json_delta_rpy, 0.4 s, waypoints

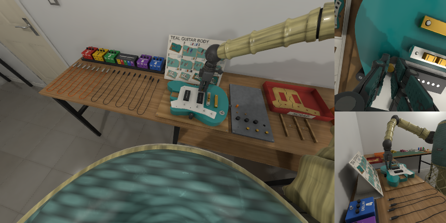R 720 -155 84, 0 0 -100, -99 12 0, 15. Base. Head 7 55. Camera 122 9 637, 57 7 -82, 12 -99 0

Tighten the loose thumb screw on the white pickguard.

{"arm": {"position": {"x": -0.4, "y": -0.8, "z": 9.1}, "rotation": {"roll": 0.0, "pitch": 0.0, "yaw": 47.8}}, "base": {"forward": 0.1, "left": 0.0, "turn_left": 0.0}, "head": {"pan": 0.0, "tilt": -0.1}}
